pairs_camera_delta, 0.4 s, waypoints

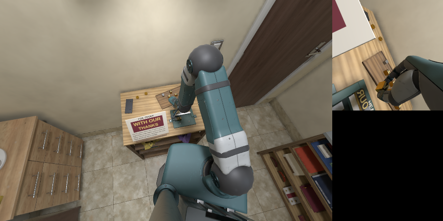R 62 -32 962, 20 32 93, -56 -74 38, 7, tips 15 31 124, 16 64 125, 7 44 64. Base. Head 14 63. Camera 950, 0 -45 -89

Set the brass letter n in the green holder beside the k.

position x=+63 y=+88 z=-18 rotation rx=-1.4 ry=+2.8 rz=+4.4 grip=-7 thumb thumb_x=+1 thumb_y=+9 thumb_z=-3 index index_x=+1 index_y=-8 index_z=-3 middle middle_x=+0 middle_y=+0 middle_z=-1 | base forward=+0 left=+0 turn_left=+0.0 | head pan=-0.1 tilt=-0.1
